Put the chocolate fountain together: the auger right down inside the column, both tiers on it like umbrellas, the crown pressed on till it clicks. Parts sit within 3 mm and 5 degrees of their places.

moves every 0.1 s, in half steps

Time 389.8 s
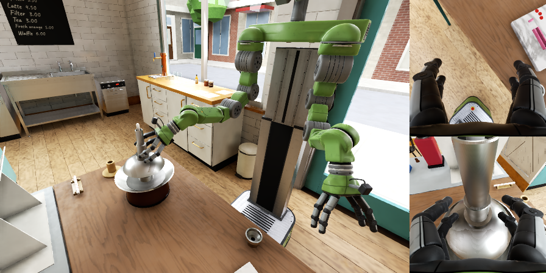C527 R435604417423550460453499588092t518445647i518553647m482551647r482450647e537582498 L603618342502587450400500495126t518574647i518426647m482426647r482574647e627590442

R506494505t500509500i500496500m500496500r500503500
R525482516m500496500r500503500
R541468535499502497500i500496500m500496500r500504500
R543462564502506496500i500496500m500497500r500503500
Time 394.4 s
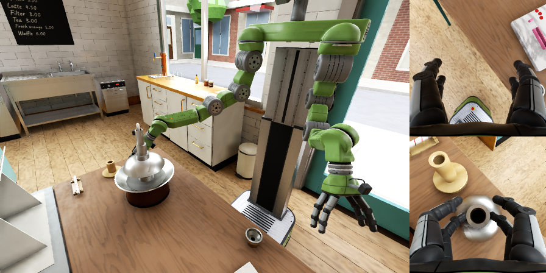C527 R402646473436577496494500600054t518465646i518535647m482530648r482471648e512580503 L603618342502587450400500495126t518574647i518426647m482426647r482574647e627590442

Rm500488499r500513499
Rm500487499r500514498
R502500501
Rm500487498
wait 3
R503474499
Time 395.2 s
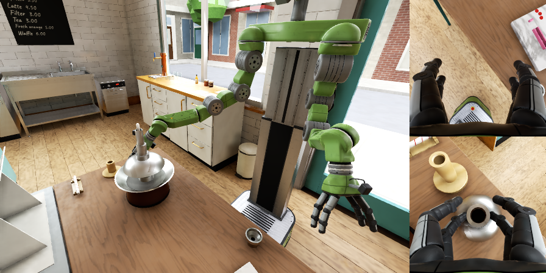C527 R402645473436577496494500600054t518465646i518535647m482529649r482472649e512580503 L603618342502587450400500495126t518574647i518426647m482426647r482574647e627590442

R504442495
R509410486499498502500
R515394478
R520386472499496502500
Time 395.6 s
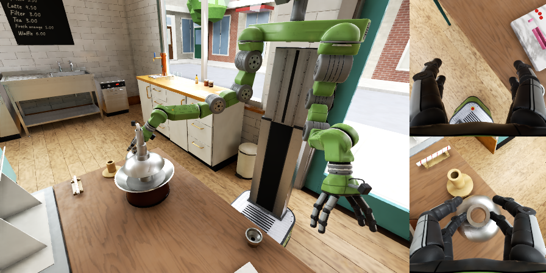C527 R404631470436577495493500600054t518465646i518535647m482529649r482472649e515577503 L603618342502587450400500495126t518574647i518426647m482426647r482574647e627590442

R519384469500496500500
R520386467500496500500
R519384465500496500500
R521386466500496500500
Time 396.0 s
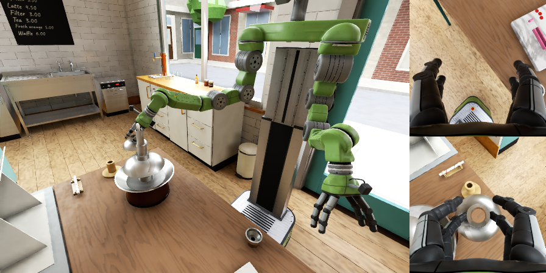C527 R408606462436576493490500599054t518465646i518535647m482529649r482472649e517571501 L603618342502587450400500495126t518574647i518426647m482426647r482574647e627590442

R522386464500496500500
R523388465500496500500
R524386463500494500500
R526388459500494500500
